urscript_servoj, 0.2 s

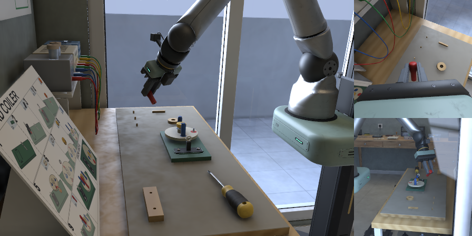R joints -5 24 0 114 -60 39 -70, 570 -68 155, 33 -51 -79, -84 -55 0, 19. Torso joints 457. Base. Camera 705 972 429, -20 -92 -32, -98 20 3
servoj([-0.0931, 0.4274, 0.0081, 1.9924, -1.0486, 0.6781, -1.2164])
rq_move(210)
set_torso([0.457])
set_base([0.000, 0.000, 0.0000])

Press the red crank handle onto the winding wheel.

servoj([-0.2460, 0.4119, -0.0589, 2.0899, -1.2547, 0.7647, -0.9246])
rq_move(254)
